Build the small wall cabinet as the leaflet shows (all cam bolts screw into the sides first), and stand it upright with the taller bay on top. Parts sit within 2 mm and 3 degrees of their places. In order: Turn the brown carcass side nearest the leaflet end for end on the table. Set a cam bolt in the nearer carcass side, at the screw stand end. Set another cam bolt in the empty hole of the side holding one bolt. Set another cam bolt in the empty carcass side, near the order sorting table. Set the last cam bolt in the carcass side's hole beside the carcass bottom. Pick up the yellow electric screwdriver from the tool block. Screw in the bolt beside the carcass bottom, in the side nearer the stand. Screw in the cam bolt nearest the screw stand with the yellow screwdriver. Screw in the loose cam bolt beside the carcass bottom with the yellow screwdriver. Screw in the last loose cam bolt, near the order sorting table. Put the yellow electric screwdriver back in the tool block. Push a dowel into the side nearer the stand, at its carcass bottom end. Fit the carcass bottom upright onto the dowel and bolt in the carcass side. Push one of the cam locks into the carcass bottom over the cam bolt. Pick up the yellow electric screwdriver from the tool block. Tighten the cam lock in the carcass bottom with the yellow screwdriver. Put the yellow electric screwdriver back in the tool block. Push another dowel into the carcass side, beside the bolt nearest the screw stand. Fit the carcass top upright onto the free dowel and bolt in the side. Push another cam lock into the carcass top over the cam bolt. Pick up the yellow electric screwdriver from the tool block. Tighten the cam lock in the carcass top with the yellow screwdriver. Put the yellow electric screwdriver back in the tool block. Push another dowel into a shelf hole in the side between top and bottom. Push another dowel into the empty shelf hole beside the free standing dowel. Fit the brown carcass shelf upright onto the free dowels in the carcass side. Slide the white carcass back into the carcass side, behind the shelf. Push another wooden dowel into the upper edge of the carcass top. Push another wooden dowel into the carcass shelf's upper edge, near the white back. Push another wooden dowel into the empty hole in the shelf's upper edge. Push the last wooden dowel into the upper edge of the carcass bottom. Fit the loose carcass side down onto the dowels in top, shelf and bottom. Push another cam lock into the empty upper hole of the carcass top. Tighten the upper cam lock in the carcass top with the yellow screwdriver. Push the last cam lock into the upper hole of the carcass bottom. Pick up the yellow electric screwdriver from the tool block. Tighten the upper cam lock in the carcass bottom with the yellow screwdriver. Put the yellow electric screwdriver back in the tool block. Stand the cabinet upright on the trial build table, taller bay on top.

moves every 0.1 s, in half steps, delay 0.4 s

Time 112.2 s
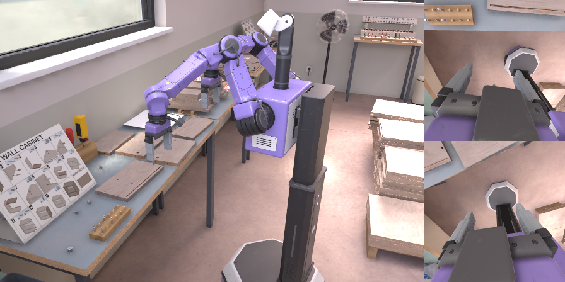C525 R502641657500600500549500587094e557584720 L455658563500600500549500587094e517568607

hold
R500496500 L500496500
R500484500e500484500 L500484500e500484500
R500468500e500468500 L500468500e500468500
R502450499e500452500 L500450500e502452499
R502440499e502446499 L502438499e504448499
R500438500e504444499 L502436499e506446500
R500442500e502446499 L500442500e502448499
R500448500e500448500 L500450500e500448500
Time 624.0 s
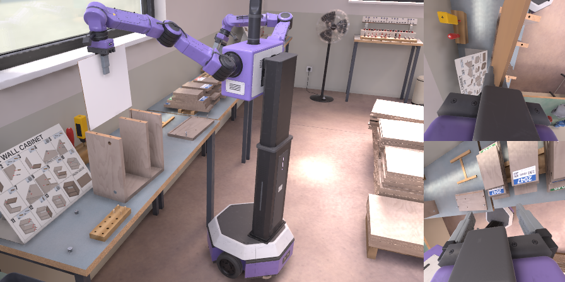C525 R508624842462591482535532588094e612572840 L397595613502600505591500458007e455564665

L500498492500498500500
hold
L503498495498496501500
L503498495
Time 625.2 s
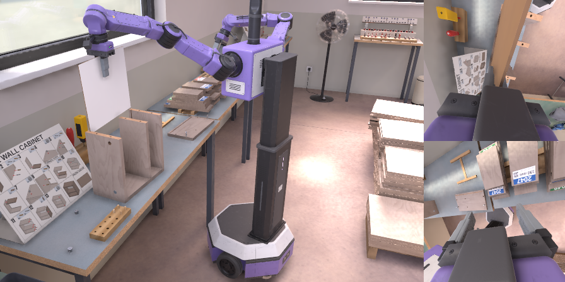C525 R508624842462591482534532588094e612572840 L397597611501600506592501462007e456565662

L501502502496502501500
L499504504494500502500
L501504504494500502500
L501504504494500502500
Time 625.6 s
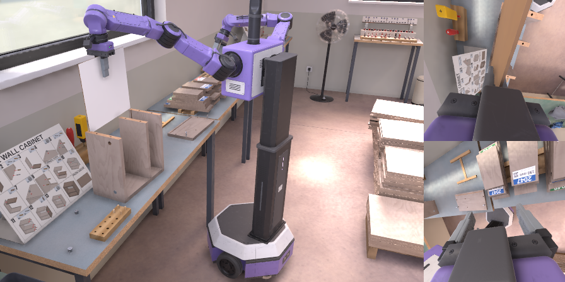C525 R508624842462591482535532588094e612572840 L397597611501600504592500462007e455565664

hold
hold
hold
L498504501
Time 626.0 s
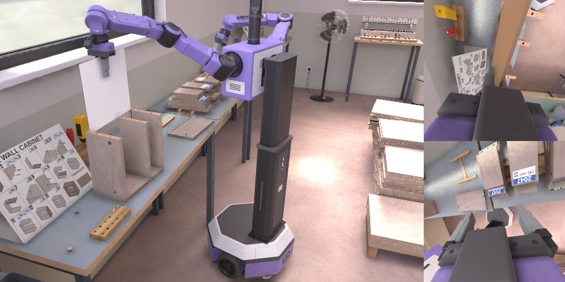C525 R508624842462591482534532588094e612572840 L397597612501600502592500461007e454565668

hold
hold
L500500500
L500498500496502499500
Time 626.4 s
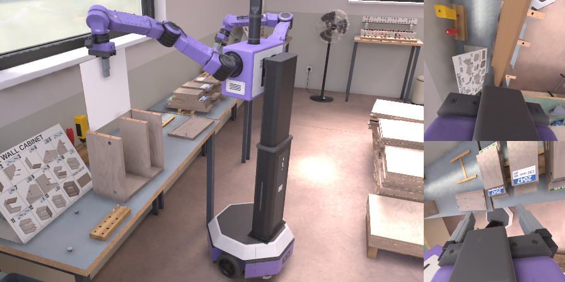C525 R508624842462591482534532588094e612572840 L397597612500600502592501461007e454565668

L502498499
L501498497497504499500
L503500497498504501500
L503500497498504501500
L503500497
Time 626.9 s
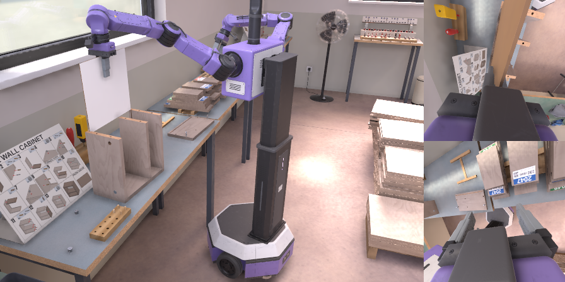C525 R508624842462591482534532588094e612572840 L397597612500600502592500461007e454565669

L503500497498504501500
hold
L503500497497504499500
L503500497497504499500
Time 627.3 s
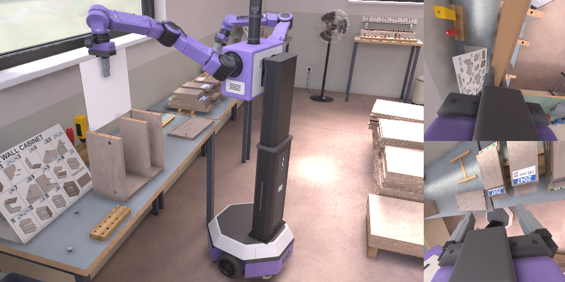C525 R508624842462591482535532588094e612572840 L398597612500600501591500459007e454564669

L503500497497504499500
hold
L503500497497506499500
L505500496
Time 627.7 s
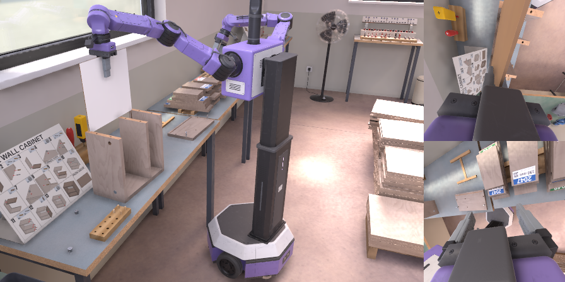C525 R508624842462591482535532588094e612572840 L398597612500600502591501458007e454564669

hold
L505500496495506497500
L505500496495506497500
L503500497
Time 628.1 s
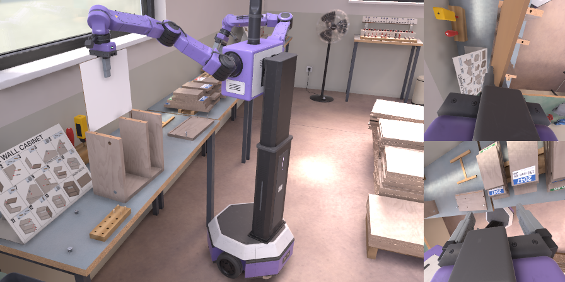C525 R508624842462591482535532588094e612572840 L398597611500600502590501457007e454564669

L500502500495502497500
L496502501495498497500
L497504503
L497506503495498497500
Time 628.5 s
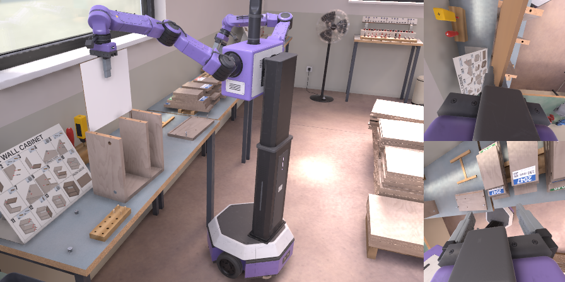C525 R508624842462591482535532588094e612572840 L399597611499600502590502457007e455564669

L499506504497498499500
L501506504
L501506504
hold
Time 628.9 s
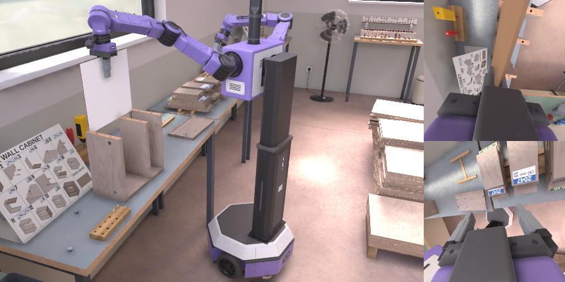C525 R508624842462591482534532588094e612572840 L398598612500600501591501458007e454564670

hold
hold
hold
hold
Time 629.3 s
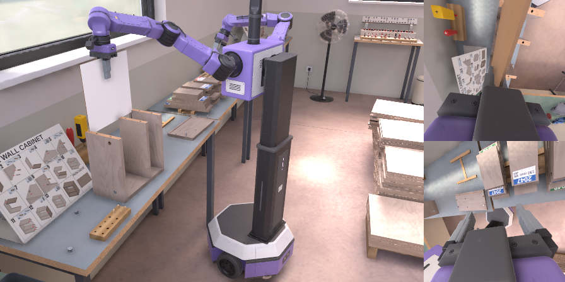C525 R508624842462591482534532588094e612572840 L398599612500600500591500458007e454565672

hold
L503496503
hold
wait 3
L503510501
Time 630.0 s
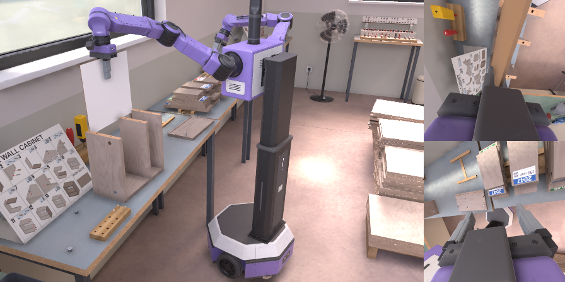C525 R508624842462591482534532588094e612572840 L398599612500600500591500458007e454565672

L503520501
L503530503e488518516
L502532506
L502534506
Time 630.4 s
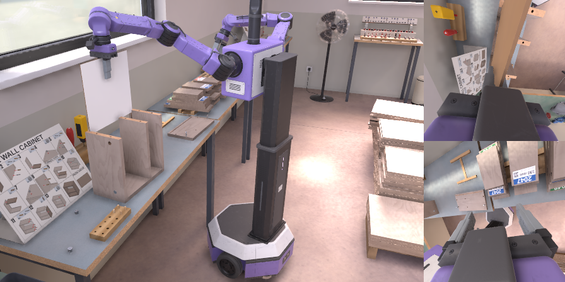C525 R508624842462591482535532588094e612572840 L398599613500600499591500458007e454565673

L502538506
L503550503504500499500
L503562503
L503570501e484538522
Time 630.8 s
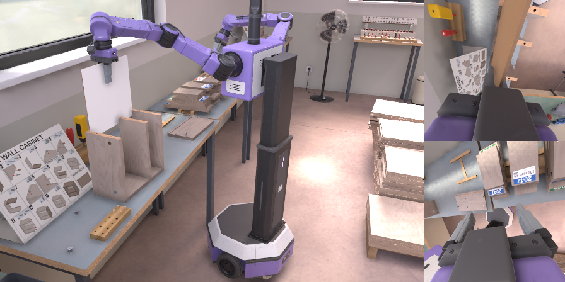C525 R508624842462591482535532588094e612572840 L398604613500600499591500459007e452567675

L501572502
L500572500
L501572502
L501574502
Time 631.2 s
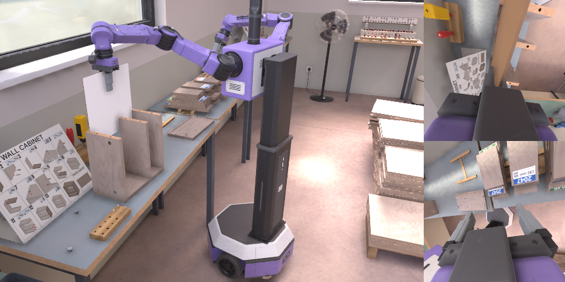C525 R508624842462591482534532588094e612572840 L399614613500600500591500458007e450571678

L503572501
L501572502e488546514
L500572500e489546512
L500574500
